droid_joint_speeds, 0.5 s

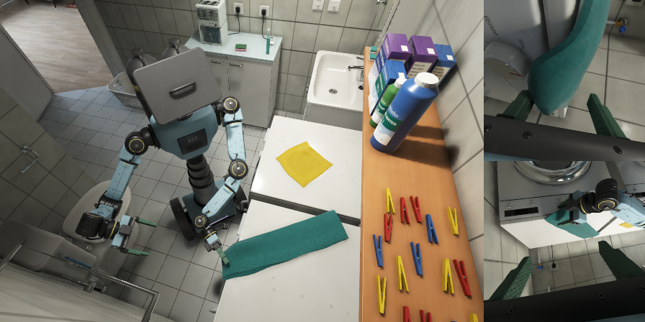R joints 33 45 11 107 91 -98 -28, 455 -321 1065, 44 70 -57, -85 53 1, 100. L joints 62 -12 -97 53 -14 -75 10, 614 -92 852, 97 12 -20, 20 -4 98, 73. Torso joints 235. Camera 901 -129 1975, -53 26 -81, 47 88 -3

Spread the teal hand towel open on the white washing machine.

[0.00, 0.00, 0.00, 0.00, 0.00, 0.00, 0.00, 0.09, 0.01, 0.01, 0.02, 0.03, 0.01, -0.02, -0.02, 0.82, 0.000]
